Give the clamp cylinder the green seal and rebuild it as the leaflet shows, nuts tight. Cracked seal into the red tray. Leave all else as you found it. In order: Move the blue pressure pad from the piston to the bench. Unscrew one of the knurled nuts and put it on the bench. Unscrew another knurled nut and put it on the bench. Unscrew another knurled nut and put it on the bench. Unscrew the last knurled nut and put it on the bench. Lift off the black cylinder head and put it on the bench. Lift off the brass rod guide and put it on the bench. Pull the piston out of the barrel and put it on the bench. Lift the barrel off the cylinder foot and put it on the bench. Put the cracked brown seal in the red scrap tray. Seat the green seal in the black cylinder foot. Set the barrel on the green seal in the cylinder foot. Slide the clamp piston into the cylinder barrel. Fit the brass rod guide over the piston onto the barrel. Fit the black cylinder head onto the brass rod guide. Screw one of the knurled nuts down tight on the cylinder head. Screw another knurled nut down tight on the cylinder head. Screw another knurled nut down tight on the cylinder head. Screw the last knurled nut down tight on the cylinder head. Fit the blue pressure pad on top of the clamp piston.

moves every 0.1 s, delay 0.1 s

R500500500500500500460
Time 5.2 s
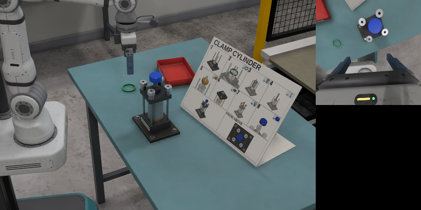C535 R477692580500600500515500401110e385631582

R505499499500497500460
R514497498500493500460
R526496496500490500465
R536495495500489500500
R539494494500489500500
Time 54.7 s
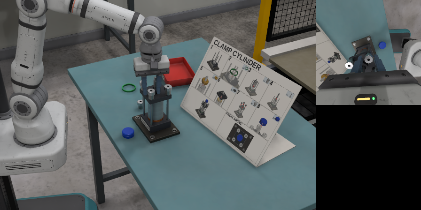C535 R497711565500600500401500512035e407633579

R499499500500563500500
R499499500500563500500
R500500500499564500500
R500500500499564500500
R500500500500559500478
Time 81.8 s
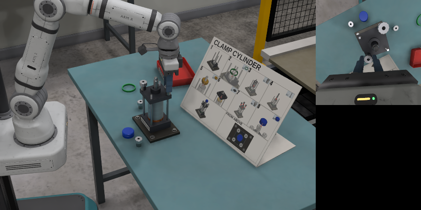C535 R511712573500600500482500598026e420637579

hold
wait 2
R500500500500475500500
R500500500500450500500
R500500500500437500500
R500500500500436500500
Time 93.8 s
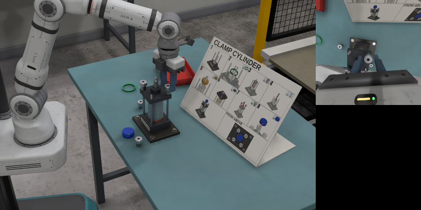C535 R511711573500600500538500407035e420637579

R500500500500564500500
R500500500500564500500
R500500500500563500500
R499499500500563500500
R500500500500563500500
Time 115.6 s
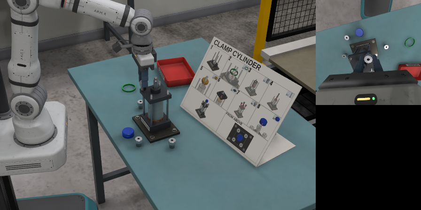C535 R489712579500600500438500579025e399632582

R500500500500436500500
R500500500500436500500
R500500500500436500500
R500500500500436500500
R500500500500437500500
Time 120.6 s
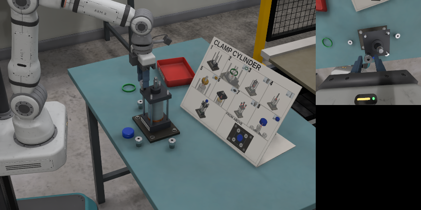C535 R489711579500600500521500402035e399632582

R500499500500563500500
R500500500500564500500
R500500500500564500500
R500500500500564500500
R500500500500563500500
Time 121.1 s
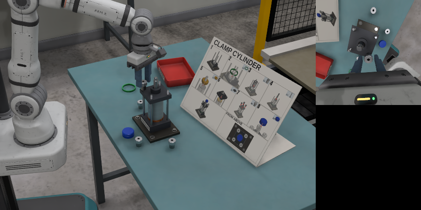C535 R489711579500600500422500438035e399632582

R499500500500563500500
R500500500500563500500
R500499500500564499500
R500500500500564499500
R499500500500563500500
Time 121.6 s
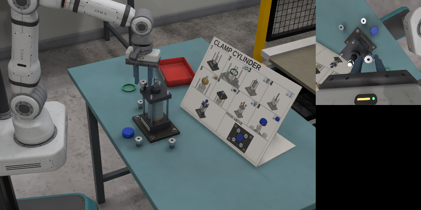C535 R489711579500600500415500552035e399631582

R500500500500563500500
R501500500500559500478
R500499500500539500500
R500500500500516500500
R500500500500503500500
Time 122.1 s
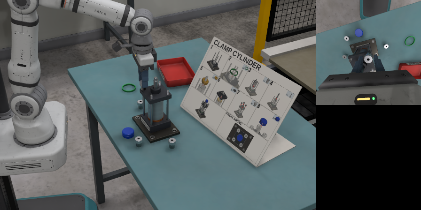C535 R489711579500600500476500597026e399632582

hold
hold
R500500500500496500490
R500500500500475500500
R500500500500452500500
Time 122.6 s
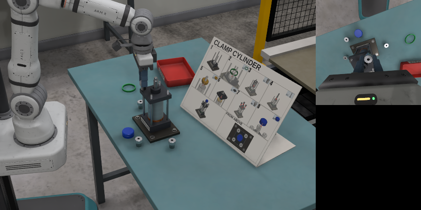C535 R489711579500600500465500594026e399632582

R500500500500439500500
R500500500500437500500
R500500500500437500500
R500500500500437500500
R500500500500437500500
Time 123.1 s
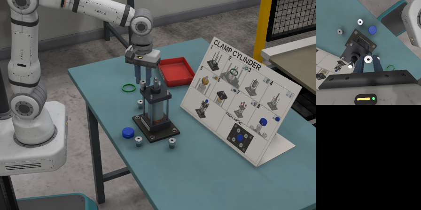C535 R489711579500600500400500502026e399632582

R500500500500436500500
R500500500500436500500
R500500500500436500500
R500500500500437500500
R500500500500437500500
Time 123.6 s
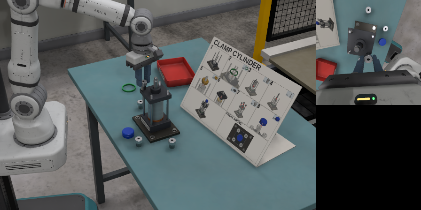C535 R489711579500600500453500411026e399632582

R500500500500437500500
R500500500500436500500
R500500500500436501500
R500500500500436501500
R500500500500437500500
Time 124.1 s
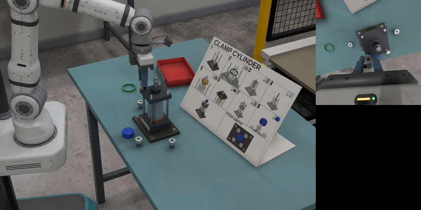C535 R489711579500600500559500419026e399632582

R500500500500437500500
R500500500500437500500
R500500500500436500500
R500500500500436500500
R500500500500436500500
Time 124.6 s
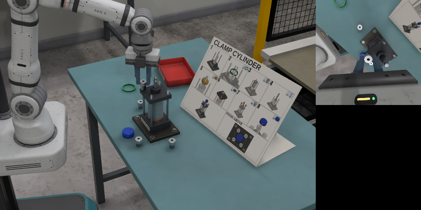C535 R489711579500600500599500516025e399632582

R500500500500437500500
R500500500500437500500
R500500500500436500500
R500500500500440500500
R500500500500461500500
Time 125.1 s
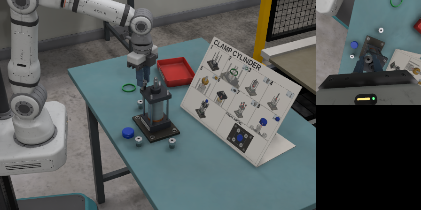C535 R489711579500600500541500591026e399631582

R500500500500484500500
hold
hold
R500500500500500500510
hold
hold
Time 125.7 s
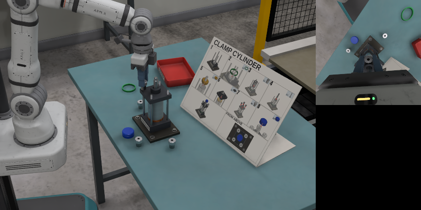C535 R489711579500600500528500596026e399631582

hold
R500500500500504500500
R500500500500525500500
R500500500500547500500
R500499500500560500500
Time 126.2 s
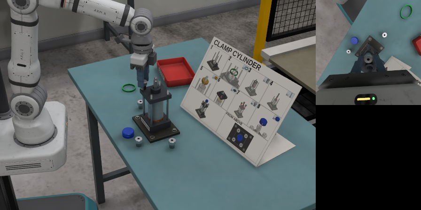C535 R489711579500600500548500588036e399632582

R500499500500563500500
R500500500500564500500
R500500500500564500500
R500500500500564500500
R500500500500563500500
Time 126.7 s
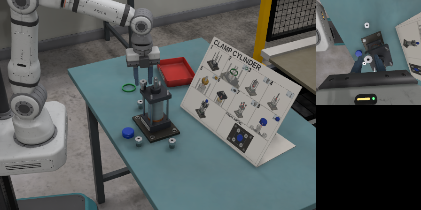C535 R489711579500600500599500486036e399632582

R499500500500563500500
R499500500500563500500
R500499500500564500500
R500500500500564500500
R500500500500563500500
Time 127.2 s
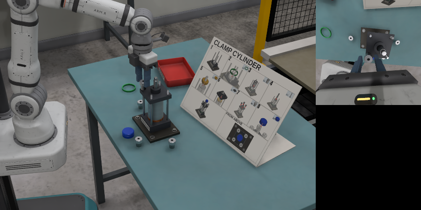C535 R489711579500600500531500405036e399632582

R500500500501563500500
R500499500501563500500
R500500500500564500500
R500500500500564500500
R500500500500564500500
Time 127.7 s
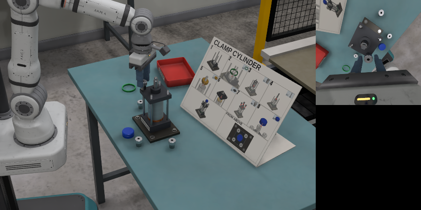C535 R489711579500600500437500422036e399632582

R500500500500563500500
R500500500500563500500
R500500500500563500500
R500500500500564500500
R500500500500564500500
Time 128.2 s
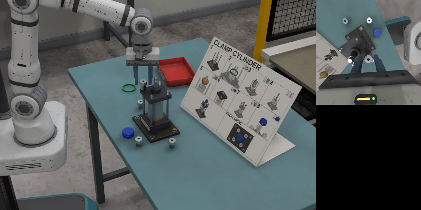C535 R489711579500600500402500521036e399632582

R500500500500563500500
R500499500500563500500
R500499500500559500478
R500500500500539500500
R500500500500516500500
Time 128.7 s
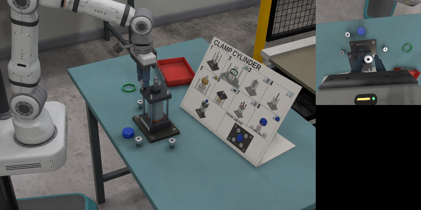C535 R489711579500600500470500595031e399632582

hold
R500500500499496500490
R500500500500476500490
R500500500500453500500
R500500500500439500500
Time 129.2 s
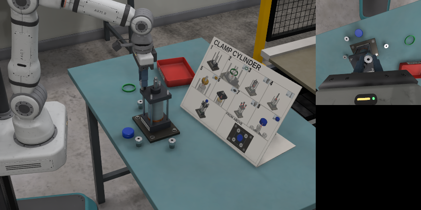C535 R489711579500600500447500585026e399632582

R500500500500436500500
R500500500500437500500
R500500500500437500500
R500500500500436500500
R500500500500436500500
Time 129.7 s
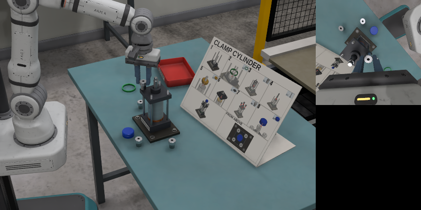C535 R489711580500600500400500491026e399632582

R500500500500437500500
R500500500500437500500
R500500500500436500500
R500500500500436500500
R500500500500437500500
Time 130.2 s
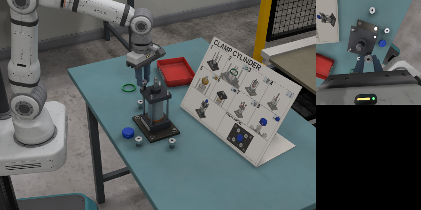C535 R489711579500600500454500411026e399631582

R500500500500437501500
R500500500500436501500
R500500500500436500500
R500500500500436500500
R500500500500437500500
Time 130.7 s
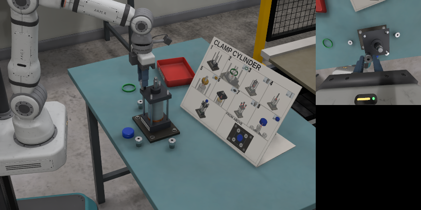C535 R489711579500600500567500426026e399632582

R500500500500437500500
R500500500500437500500
R500500500500436500500
R500500500500436500500
R500500500500436500500
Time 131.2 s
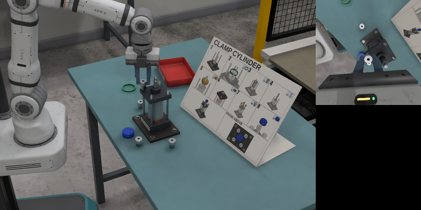C535 R489711579500600500599500516026e399631582

R500500500500437500500
R500500500500437500500
R500500500500440500500
R500500500500461500500
R500500500500484500500
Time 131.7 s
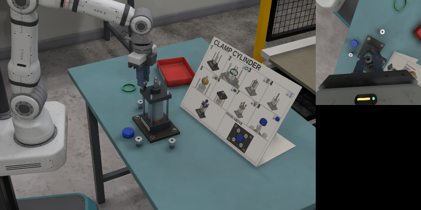C535 R489711579500600500534500594026e399631582

hold
hold
R500500500500500500510
hold
hold
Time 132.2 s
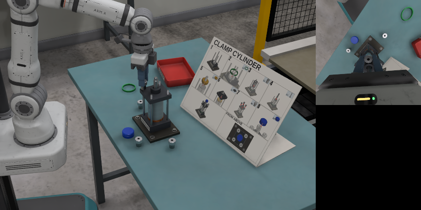C535 R489711579500600500528500596034e399631582

hold
R500500500500504500500
R500500500500524500500
R500500500500547500500
R499499500500561500500
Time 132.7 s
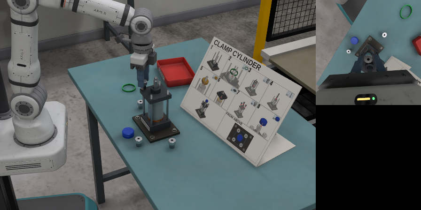C535 R489711579500600500548500588036e399631582

R499499500500563500500
R500500500500563500500
R500500500500564500500
R500500500500564500500
R500500500500563500500
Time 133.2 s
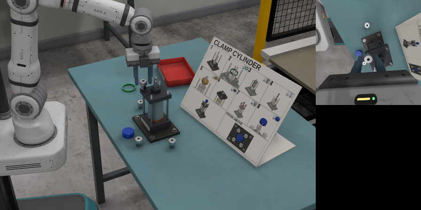C535 R489711579500600500599500486036e399631582

R500500500500563501500
R500500500500564501500
R500500500500564500500
R500500500500563500500
R500499500500563500500
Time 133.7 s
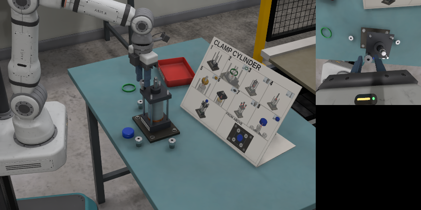C535 R489711579500600500532500405036e399632582

R500499500500564500500
R500500500500564500500
R500500500500563500500
R500500500500563500500
R500500500500563500500
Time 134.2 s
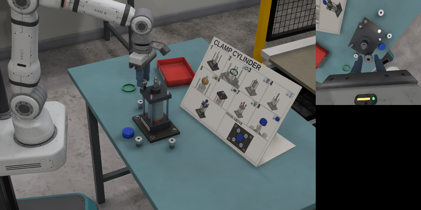C535 R489711579500600500438500422036e399632582

R500500500500564500500
R500500500500564500500
R500500500500563500500
R499499500500563500500
R500500500500564500500
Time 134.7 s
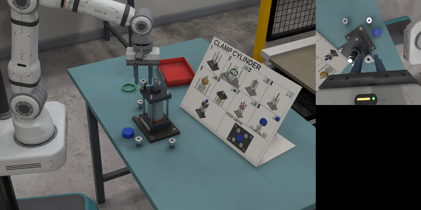C535 R489711579500600501405500531036e399632582

R500500500499564500500
R500500500499563500500
R500500500500559500478
R500500500500539500500
R500500500500516500500
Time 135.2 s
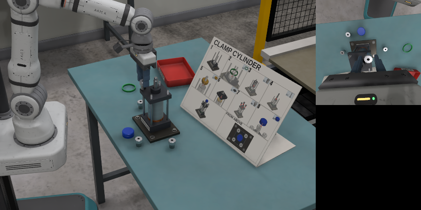C535 R489711579500600500474500597027e399632582

hold
R500499500500496500490
R500499500500476500490
R500499500500453500500
R500499500500439500500
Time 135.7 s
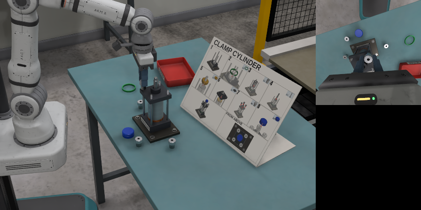C535 R489711579500600500447500585026e399632582

R500499500500436500500
R500499500500436500500
R500499500500437500500
R500499500501437500500
R500499500501437500500
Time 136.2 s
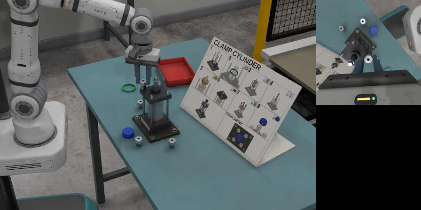C535 R489711579500600500400500502026e399632582

R500499500500436500500
R500499500500436500500
R500499500500436500500
R500499500500437500500
R500499500500437500500
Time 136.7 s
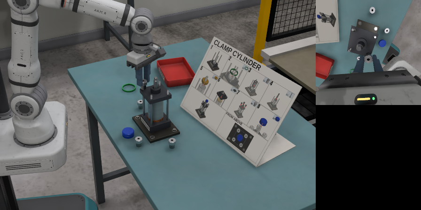C535 R489711579500600500464500407026e399632582

R500499500500437500500
R500499500500436500500
R500499500500436500500
R500499500500436500500
R500499500500437500500
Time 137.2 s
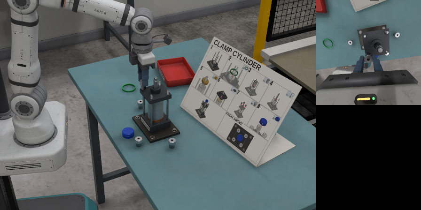C535 R489711579500600500567500426026e399632582

R500499500500437500500
R500499500500436500500
R500499500500436500500
R500499500500436500500
R500499500500437500500
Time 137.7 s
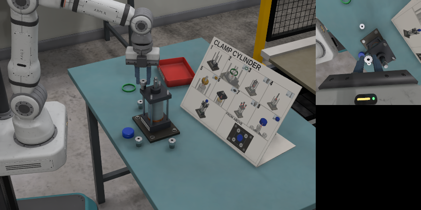C535 R489711579500600500599500516026e399631582

R500499500500437500500
R500499500500437500500
R500499500500440500500
R500499500500461500500
R500499500500484500500
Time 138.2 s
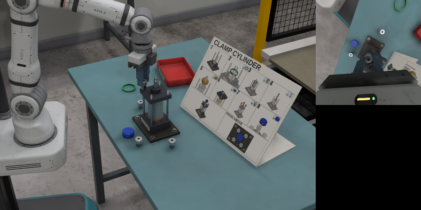C535 R489710579500600500534500594026e399631582

R500499500500497500500
hold
hold
R500499500500500500510
hold
hold
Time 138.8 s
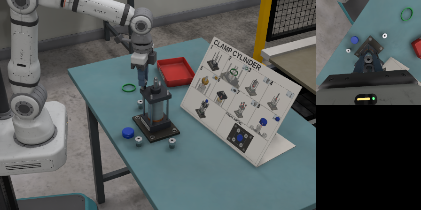C535 R489710579500600500528500596034e399631582

hold
hold
hold
R500500500500513500500
R500500500500537500500
R500500500500556500500
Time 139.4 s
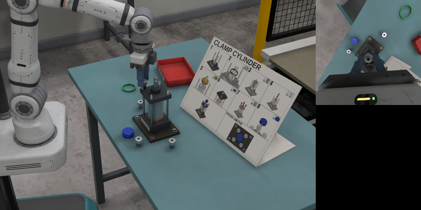C535 R489710579500600500557500582036e399631582

R500500500500563500500
R500500500500564500500
R500500500500564500500
R500500500500564500500
R500500500500564501500
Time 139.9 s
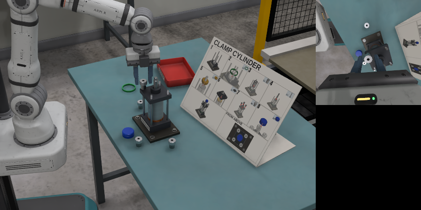C535 R489710579500600500599500485036e399631582

R499500500500564501500
R500500500500564500500
R500500500500564500500
R500499500500564500500
R500500500500564500500
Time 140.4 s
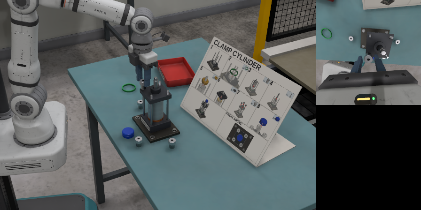C535 R489710579500600500530500405036e399632582

R500500500500564500500
R500500500500551500478
R500500500500527500500
hold
hold
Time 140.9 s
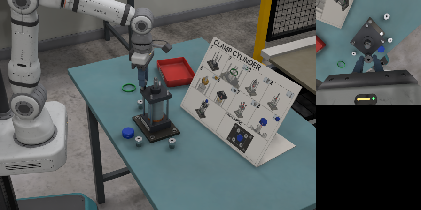C535 R489710579500600500473500404026e399632582

hold
hold
R500499500500487500490
R500499500500463500500
R499499500500444500500
R499499500500437500500
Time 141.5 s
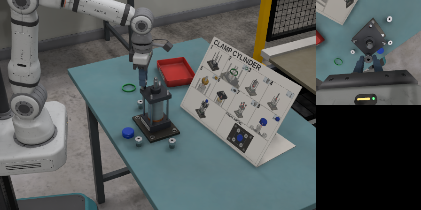C535 R489710579500600500505500400026e399632582

R500499500500436500500
R500499500500436500500
R500499500500436500500
R500499500500436500500
R500499499500436500500
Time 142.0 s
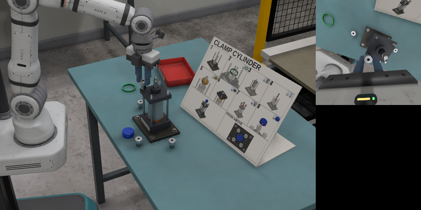C535 R489710580500600500592500461026e399632582

R500499499500436500500
R500499499500436500500
R500499499500436500500
R500499500500436500500
R500500500500436500500
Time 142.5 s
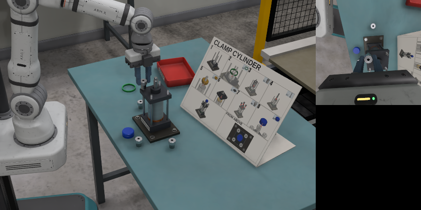C535 R489710579500600500568500573026e399631582

R500498500500449500500
R500494500500473500500
R500493500
R500495500
hold
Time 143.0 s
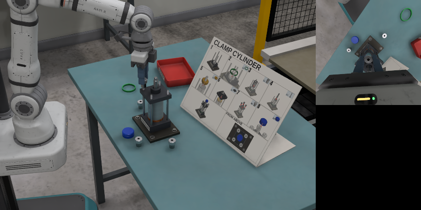C535 R489708579500600500528500596026e398631582

hold
hold
R499487500500504500500
R496474500500511500500
R484465500500527500500
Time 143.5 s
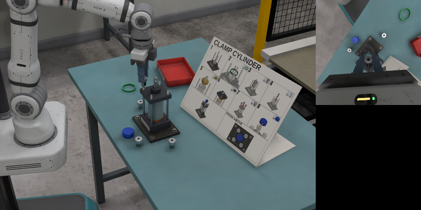C535 R489703579500600500535500594026e397631582

R471470501500543500500
R464490502500551500500
R465516502500553500500
R474540501500553501500
R482552501500553501500
